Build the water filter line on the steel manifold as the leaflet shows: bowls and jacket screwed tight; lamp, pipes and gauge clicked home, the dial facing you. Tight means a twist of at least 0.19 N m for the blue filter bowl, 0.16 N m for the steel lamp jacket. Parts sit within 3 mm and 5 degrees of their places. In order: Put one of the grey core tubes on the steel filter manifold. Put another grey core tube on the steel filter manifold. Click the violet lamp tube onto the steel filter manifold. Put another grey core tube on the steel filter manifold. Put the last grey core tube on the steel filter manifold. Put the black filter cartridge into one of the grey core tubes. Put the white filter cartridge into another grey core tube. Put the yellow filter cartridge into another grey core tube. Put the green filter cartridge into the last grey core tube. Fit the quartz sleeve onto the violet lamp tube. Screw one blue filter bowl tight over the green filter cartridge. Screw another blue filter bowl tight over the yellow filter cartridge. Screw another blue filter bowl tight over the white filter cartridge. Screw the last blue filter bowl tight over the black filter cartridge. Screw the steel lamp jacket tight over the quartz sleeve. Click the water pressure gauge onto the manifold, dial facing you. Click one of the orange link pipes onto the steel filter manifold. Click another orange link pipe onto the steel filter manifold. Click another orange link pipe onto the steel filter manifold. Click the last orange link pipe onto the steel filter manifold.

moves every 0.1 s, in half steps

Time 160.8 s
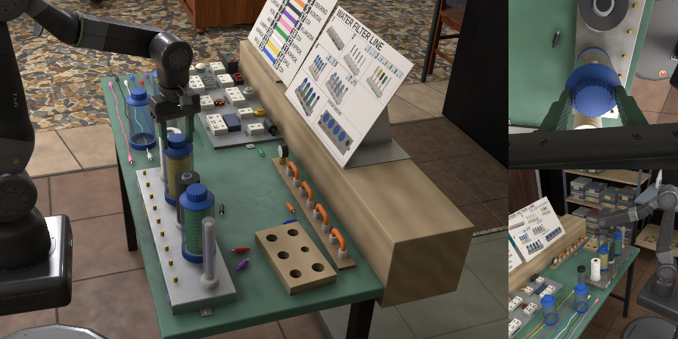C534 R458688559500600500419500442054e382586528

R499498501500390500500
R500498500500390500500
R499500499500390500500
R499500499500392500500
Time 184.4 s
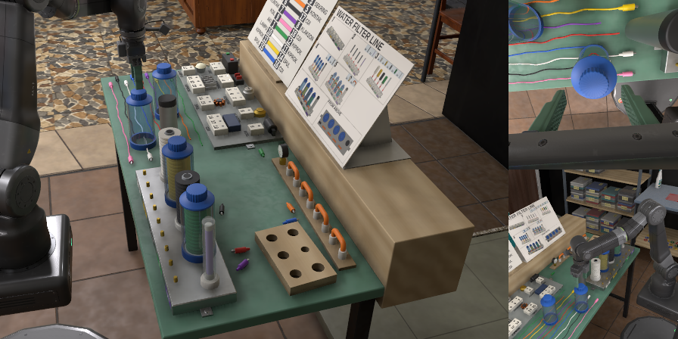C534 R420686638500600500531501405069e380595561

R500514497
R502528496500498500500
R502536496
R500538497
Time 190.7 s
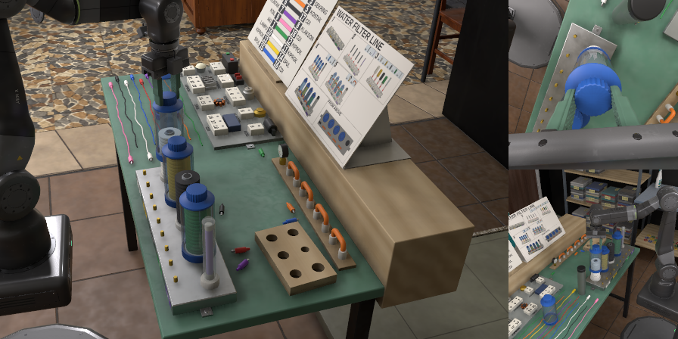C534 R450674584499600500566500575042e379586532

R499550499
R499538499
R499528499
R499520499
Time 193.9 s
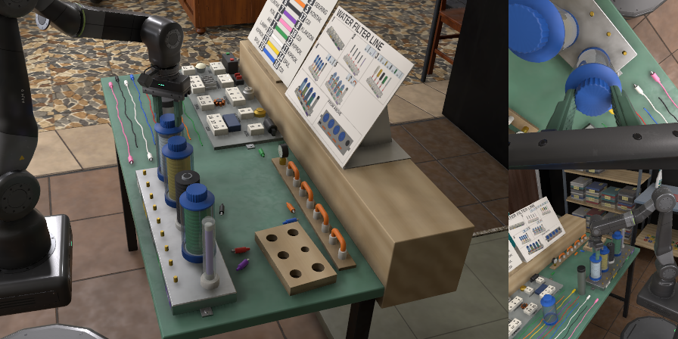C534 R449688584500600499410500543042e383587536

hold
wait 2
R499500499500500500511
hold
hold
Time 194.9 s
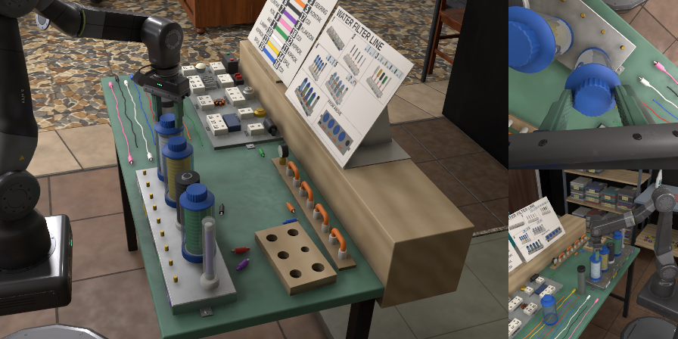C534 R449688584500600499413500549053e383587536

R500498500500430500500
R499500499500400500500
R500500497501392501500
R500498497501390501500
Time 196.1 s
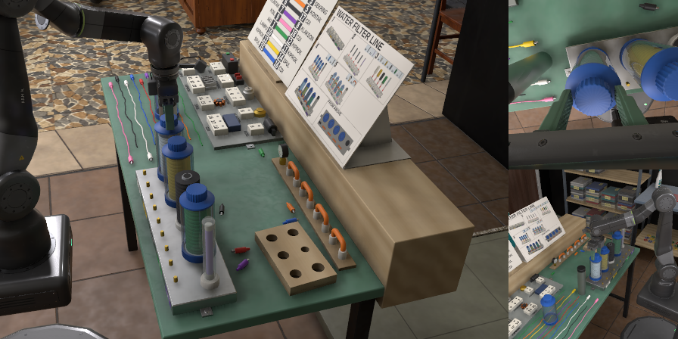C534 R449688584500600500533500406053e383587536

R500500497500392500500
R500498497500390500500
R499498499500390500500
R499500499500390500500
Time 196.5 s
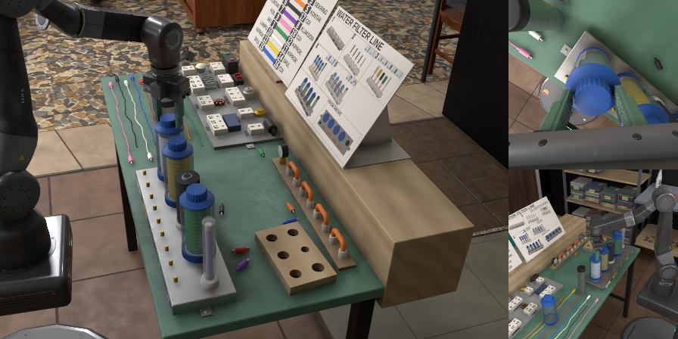C534 R449688584500600500592500461053e383587535

R499500499500390500500
R499498499500392500500
R499498499500392500500
R499500499500390500500
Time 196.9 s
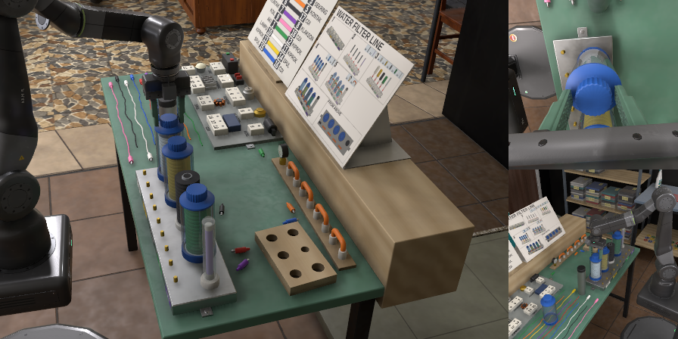C534 R449688584500600500591500542053e383587536

R501500499500390500500
R501498499501390499500
R499498499501390499500
R499498499500390500500
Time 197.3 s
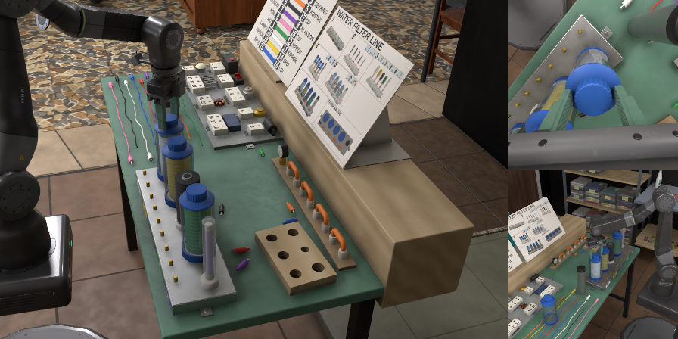C534 R449688584500600500529500596053e383587536

R499500499500392500500
R499500499500392500500
R499498499500390500500
R499498499501416499500
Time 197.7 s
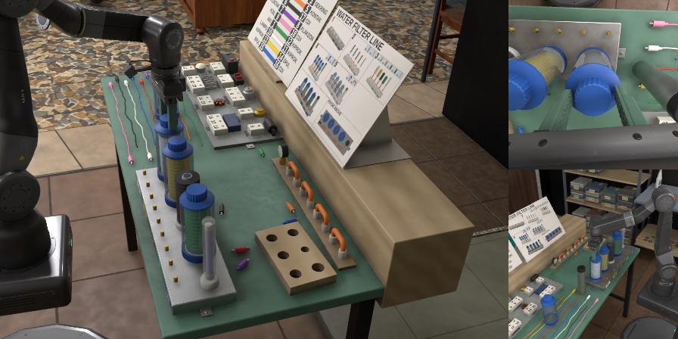C534 R449688584499600500451500587053e383587536

R499500499501460499500
R499500499500490500500
hold
R501498499500500500485
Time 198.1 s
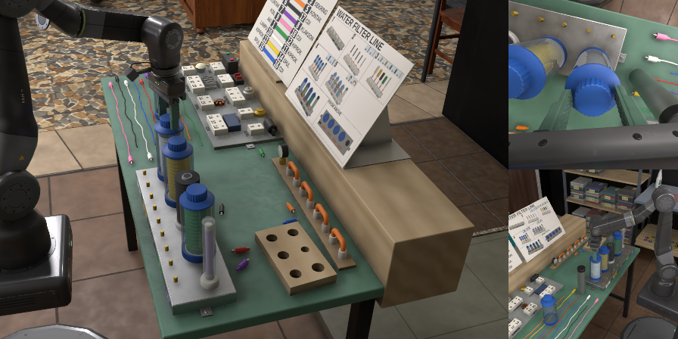C534 R449688584500600500442500582053e383587536

hold
hold
R499500499
hold
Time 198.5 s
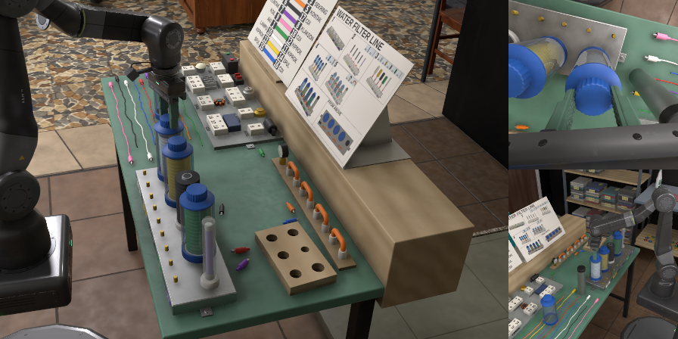C534 R450688584500600500442500582043e383587536

hold
R499500499500526500500
R499500499500570500495
R499500499500600500500
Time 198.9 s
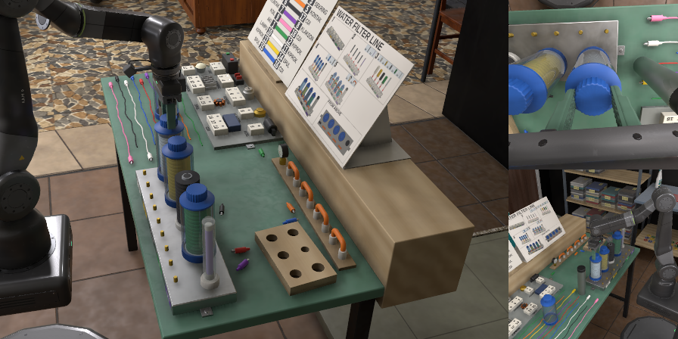C534 R450688584500600500474500597043e383587536

R499500499500608500500
R499500499500610500500
R499500499500610500500
R499500499500608500500
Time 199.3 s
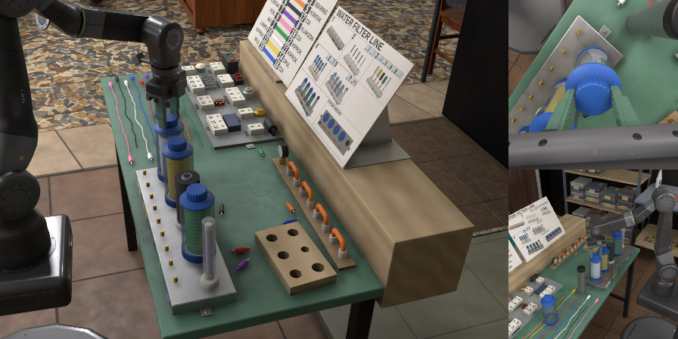C534 R450688584500600500554500584043e383587536

R499500499500608500500
R499500499500610500500
R499500499500610500500
R499500499500610500500
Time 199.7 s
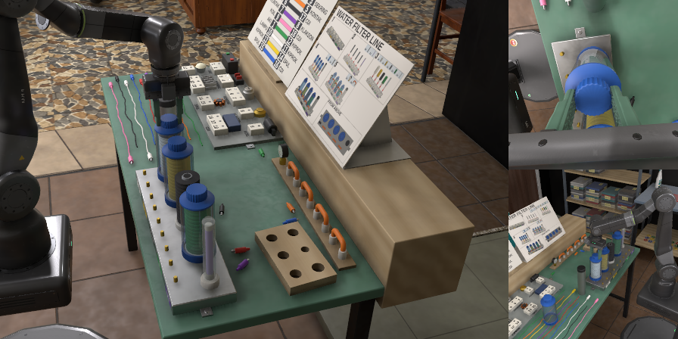C534 R450688584500600500599500516043e383587536

R499500499500610500500
R499500499500608500500
R499500499500608500500
R499500499500610500500
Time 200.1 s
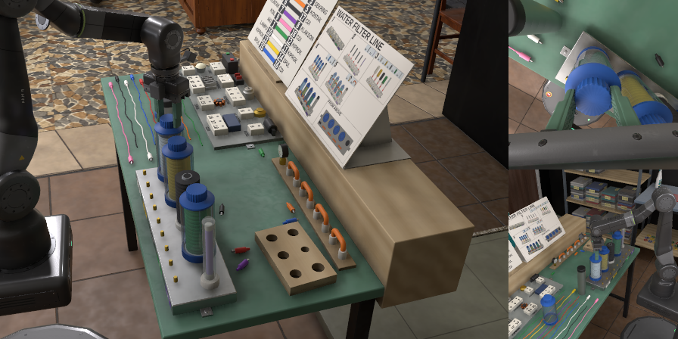C534 R449688584500600500578500438043e383587536

R499500499500610500500
R499500499500610500500
R499500499500610500500
R499500499500608500500
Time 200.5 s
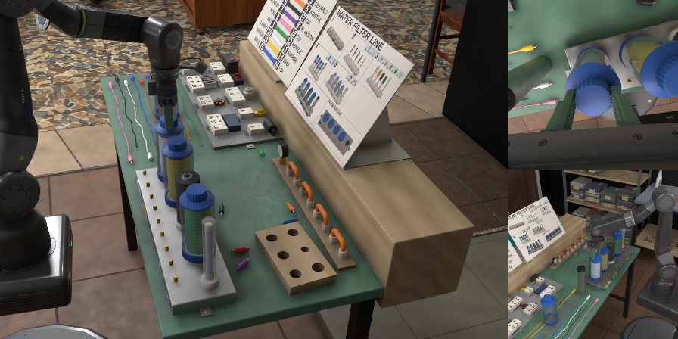C534 R449688584500600500506500400043e383587536

R499500499500608500500
R499500499500610500500
R499500499500610500500
R499500499500610500500
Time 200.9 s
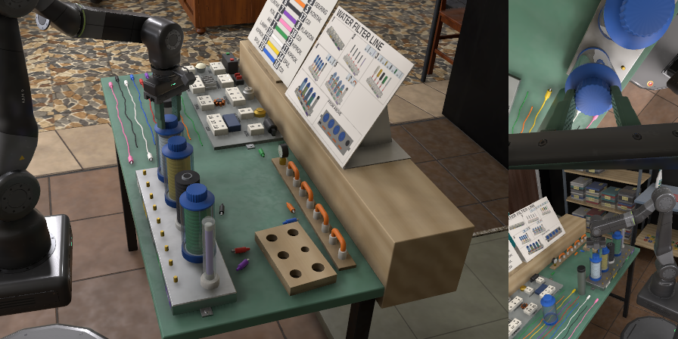C534 R449688584500600500430500428043e383587536

R499500499500610500500
R499500499500610500500
R499500499500608500500
R499500499500608500500
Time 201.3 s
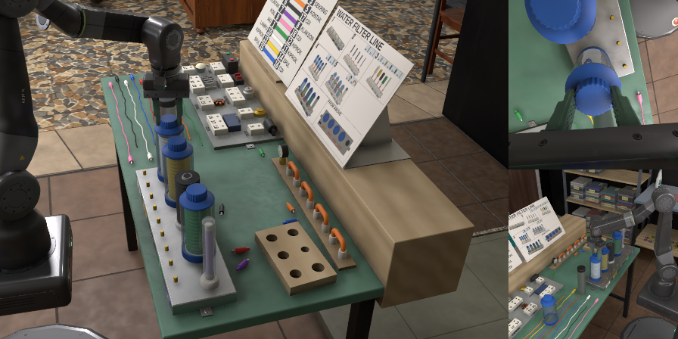C534 R450688584500600500400500504043e383587536

R499500499500610500500
R499500499500586500500
R499500499500540500500
hold
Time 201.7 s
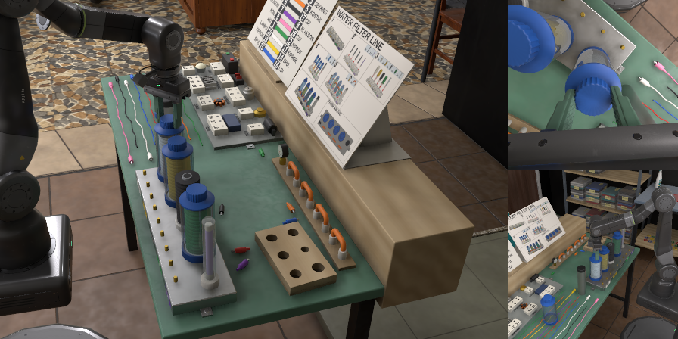C534 R450688584500600500414500551043e383587536

hold
R499500499500500500510
hold
hold
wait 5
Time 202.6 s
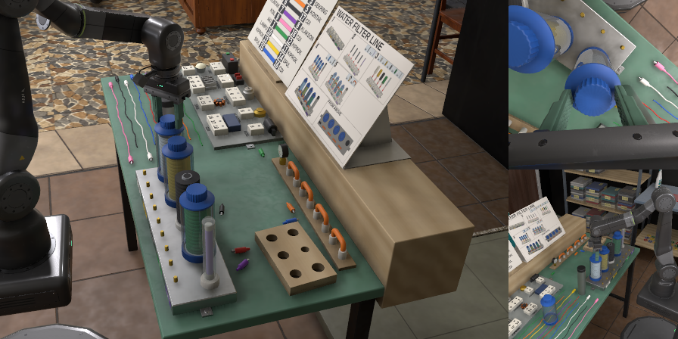C534 R449688584500600500414500551053e383587536

R499498499500492500500
R499498499500454500500
R499498499500412500500
R500500497500394500500
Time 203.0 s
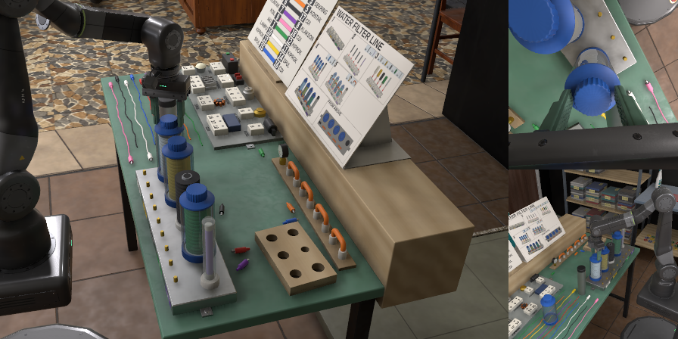C534 R449688584500600500400500508053e383587536

R501500499500392500500
R500498500500390500500
R499498499500390500500
R499500499500390500500
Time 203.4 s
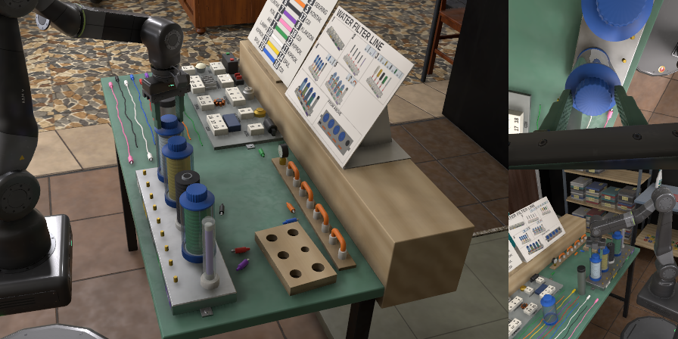C534 R449688584500600500427500431053e383587536

R499500499500390500500
R499498499500390500500
R499498499500392500500
R500500497500392500500
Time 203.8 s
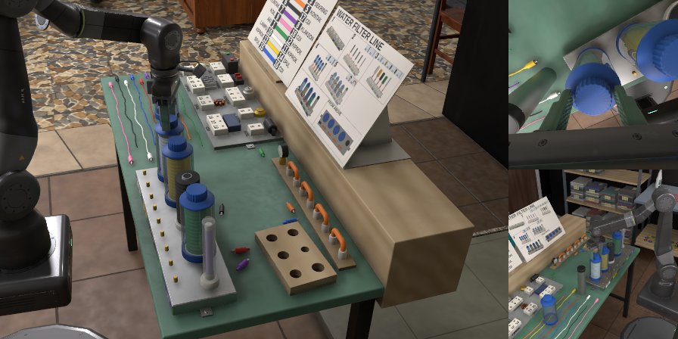C534 R449688584501600500502500400053e383587536

R500500497500390500500
R499500499500390500500
R500498500500390500500
R500498500500390500500
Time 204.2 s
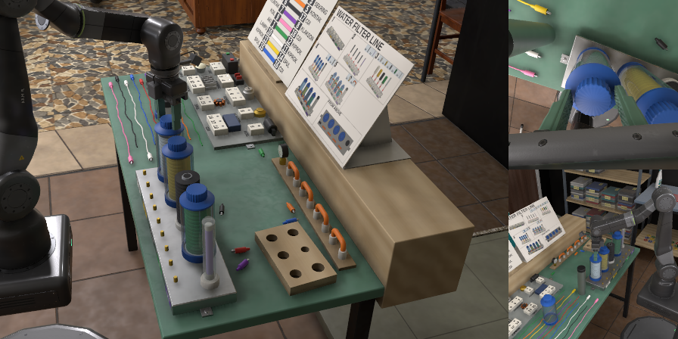C534 R450688584500600500576500435053e383587536

R499500499500392500500
R499500499500392500500
R499498499499390499500
R499498499499390499500
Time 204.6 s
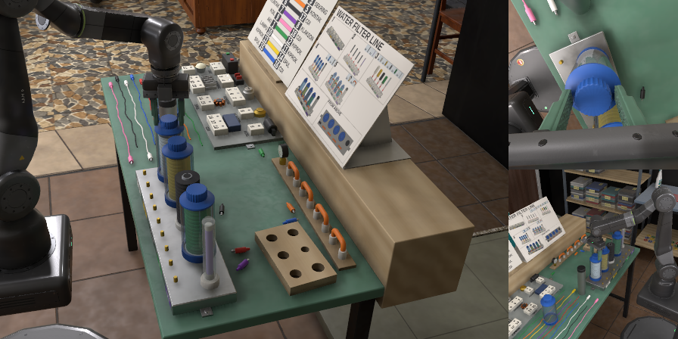C534 R449688584500600500599500513053e383587536

R499500499500390500500
R500500497500392500500
R500500497500392500500
R499498499500390500500
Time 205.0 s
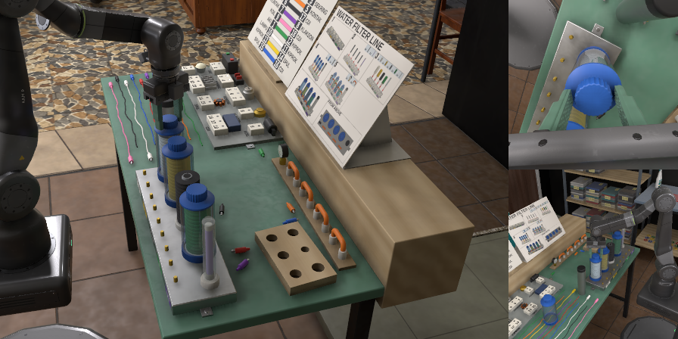C534 R449688584500600500557500582053e383587536

R500498500500390500500
R500498500500390500500
R499500499500390500500
R499500499500392500500
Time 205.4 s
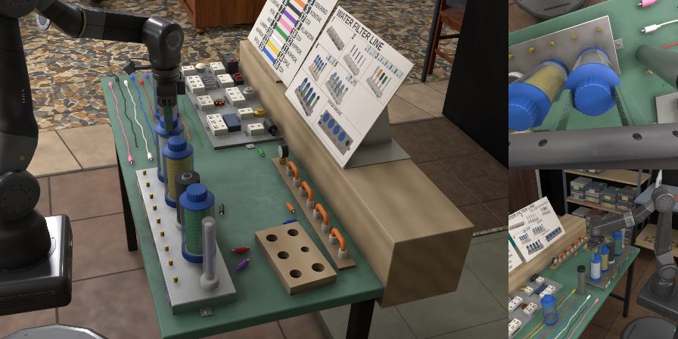C534 R449688584500600500477500597053e383587536

R499498499500400500500
R499498499500436500500
hold
hold
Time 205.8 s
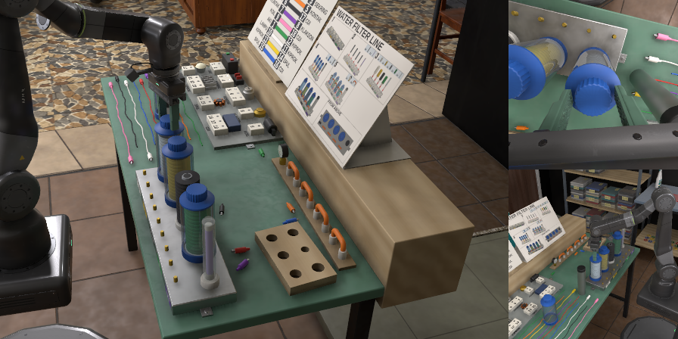C534 R449688584500600499442500582053e383587536

R499500499501500499486
hold
hold
hold
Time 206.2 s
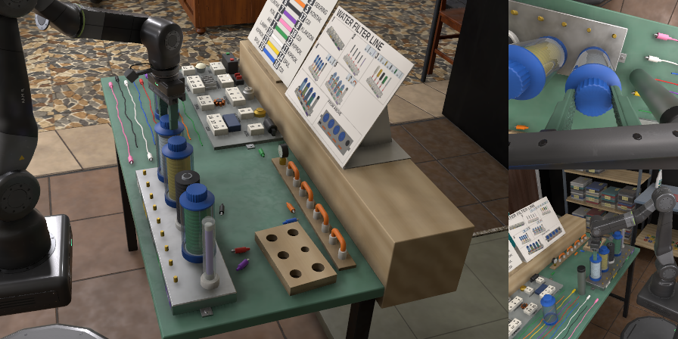C534 R449688584500600500442500582043e383587536

hold
hold
R500498500501508501495
R500500500501548501500
R500500500501588501500
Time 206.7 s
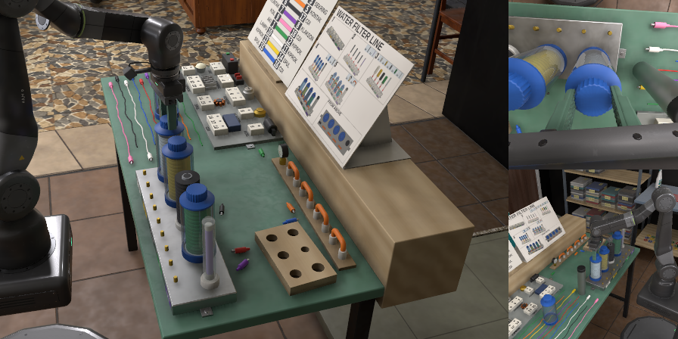C534 R449688584500600500464500593043e383587536

R500500500500606500500
R500500500500608500500
R501500499500610500500
R500500497500610500500
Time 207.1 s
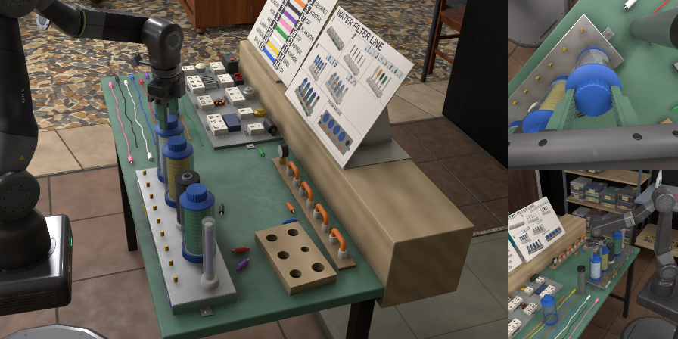C534 R449689584500600500545500589043e383587536

R500500497501608499500
R500500497501610499500
R500500497500610500500
R500500497500610500500
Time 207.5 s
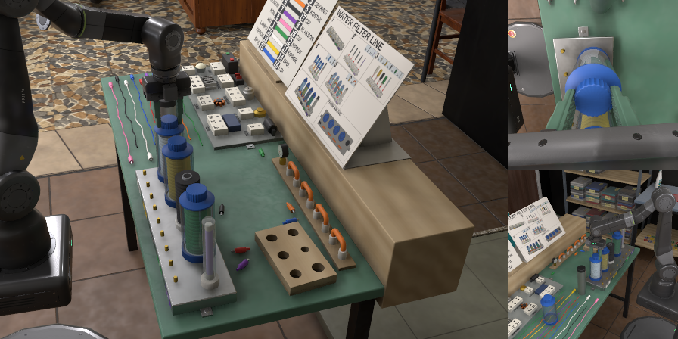C534 R449689584500600500596500527043e383587536

R500500497500610500500
R500500497500608500500
R499500499500608500500
R499500499500610500500
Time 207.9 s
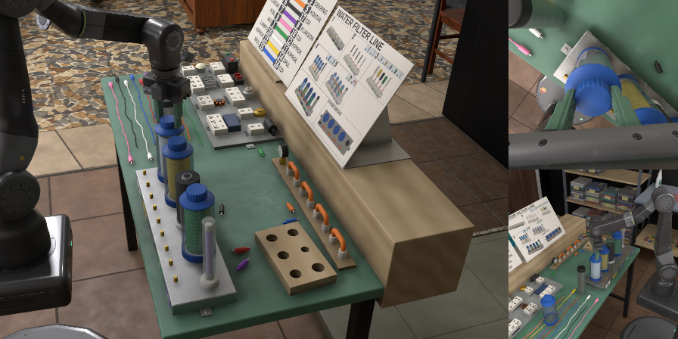C534 R450689584500600500584500446043e383587536

R499500499500610500500
R499500499500610500500
R497500497500610500500
R497500497500610500500
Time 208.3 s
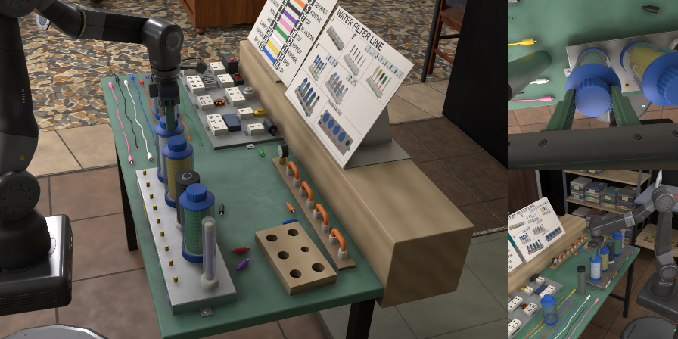C534 R450689584500600500516500401043e383587536

R499500499500608500500
R499500499500608500500
R499500499500610500500
R499500499500610500500
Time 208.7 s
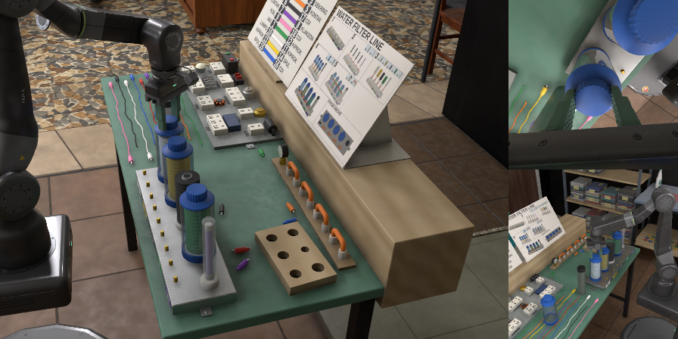C534 R450689584500600500438500422043e383587536

R499500499500610500500
R499500499500610500500
R499500499500608500500
R499500499500608500500
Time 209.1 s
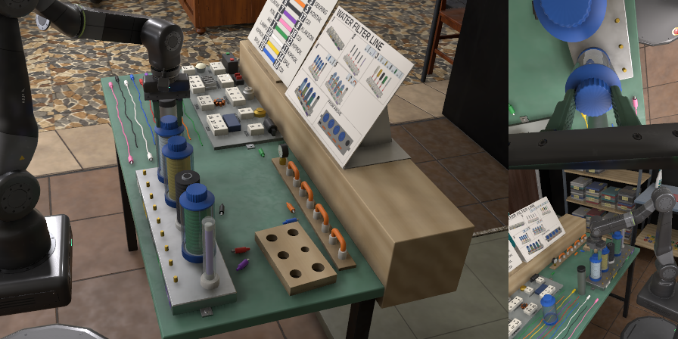C534 R450689584500600500400500493043e383587536

R499500499500610500500
R500500500500602500500
R500500500500564500500
hold
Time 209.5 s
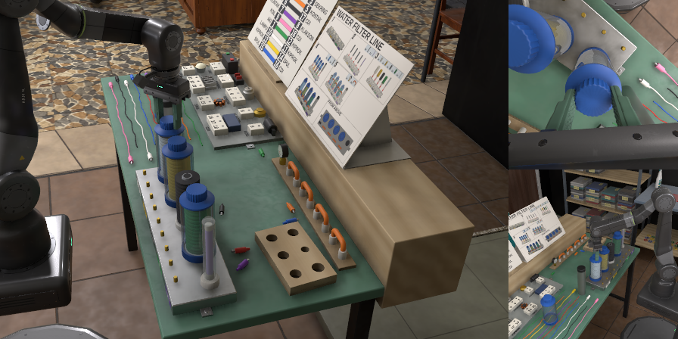C534 R449689584500600499414500551043e383588536

hold
hold
R500498500501500501511
hold
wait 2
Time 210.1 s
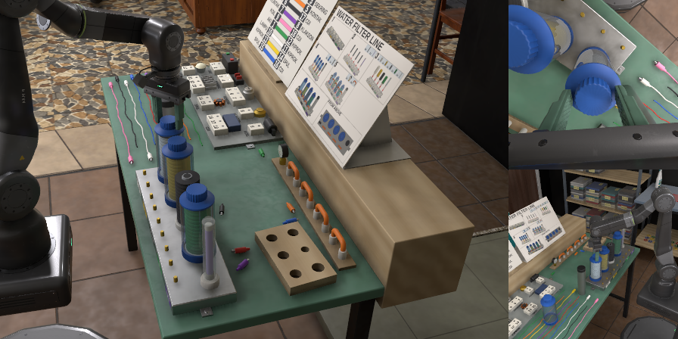C534 R450689584500600500414500551054e383588536

R499500499500500500500
hold
R499500499500478500500
R499498499500438500500
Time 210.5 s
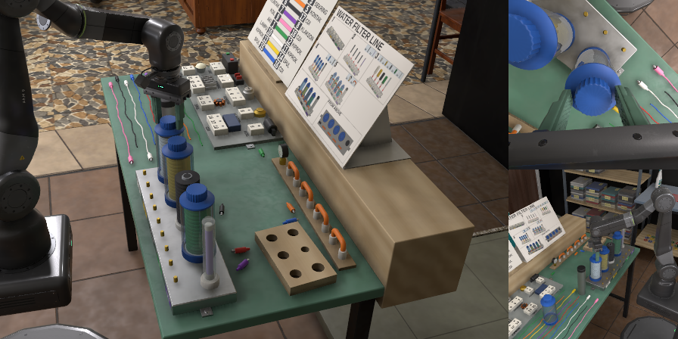C534 R450689584500600500408500539054e383588536

R499498499500412500500
R499500499500406500500
R499500499500404500500
R499500499500404500500
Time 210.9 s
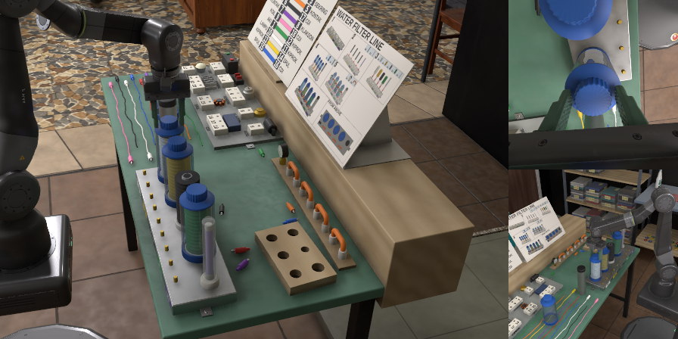C534 R449689584500600499405500468054e383588536

R500498497500404500500
R500498497500404500500
R499498499501404501500
R499500499500404500500
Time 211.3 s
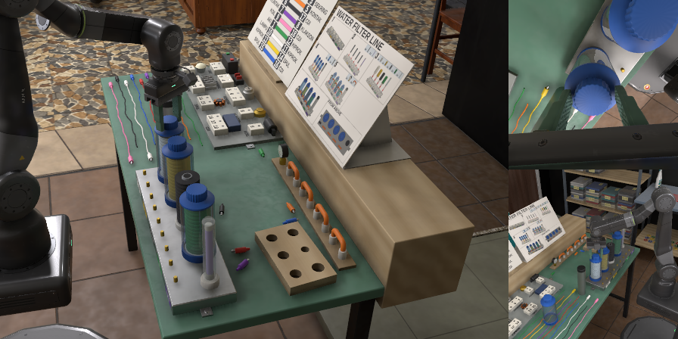C534 R449689584500600500451500413054e383587536

R500500500500404500500
R500500500500404500500
R500498497500404500500
R499498499500404500500
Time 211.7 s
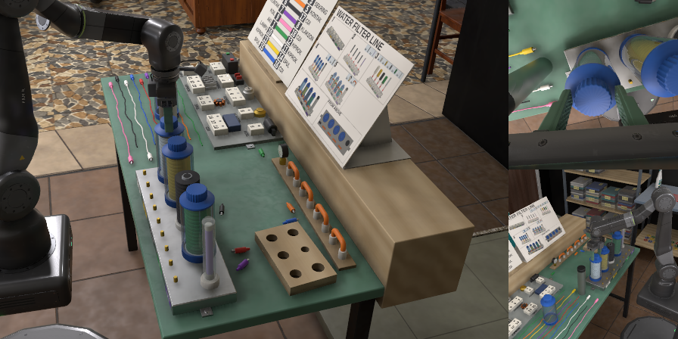C534 R450689584500600500522500402054e383587536

R499500499500404500500
R499500499500404500500
R499498499500426500500
R500498500500466500500
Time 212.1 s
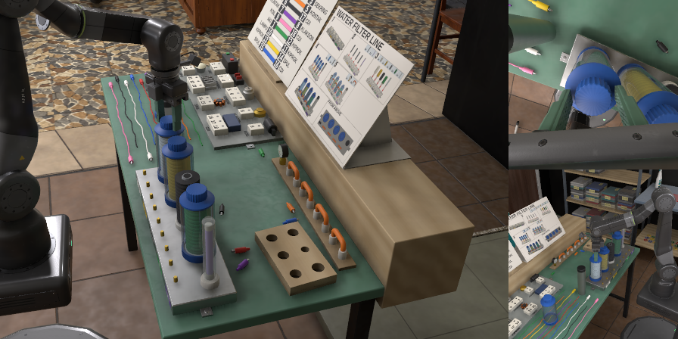C534 R449689584500600500574500432054e383587536

hold
hold
R499500499500500500483
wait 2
R500498497
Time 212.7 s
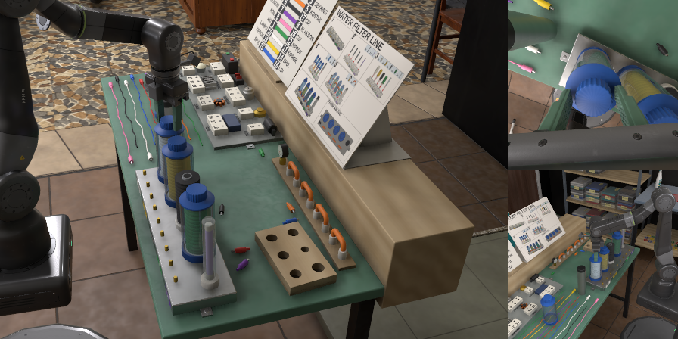C534 R449689584500600500574500433046e383587536

hold
R499498499
R499498499500524500500
R499498499500566500492
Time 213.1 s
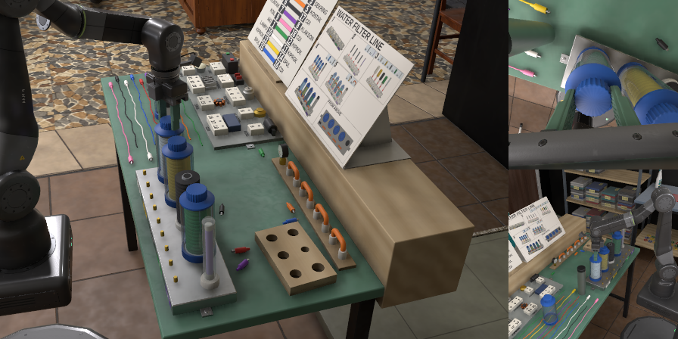C534 R450689584500600500564500423042e383587536

R499498499500596500500
R499498499500604500500
R499500499500604500500
R499500499500606500500
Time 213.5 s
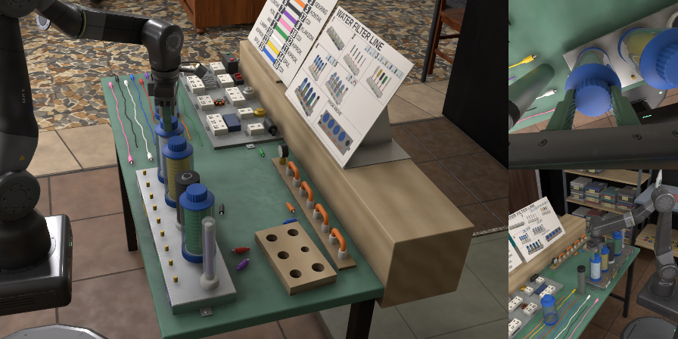C534 R450689584500600500490500400042e383587536

R499500499500606500500
R499500499500604500500
R499500499500604500500
R499500499500606500500
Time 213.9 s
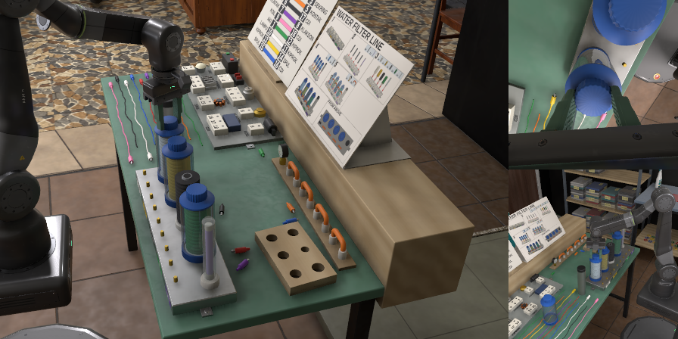C534 R450689584500600500422500438042e383588536

R499500499500598500500
R499500499500584500500
R499498499500570500500
R499498499500558500500
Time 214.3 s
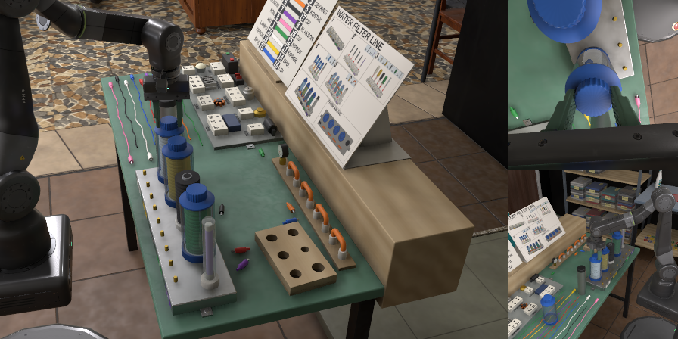C534 R450689584500600500400500493042e383588536

R499498499500546500500
R499498499500538500500
R499498499500532500500
R499498499500526500500
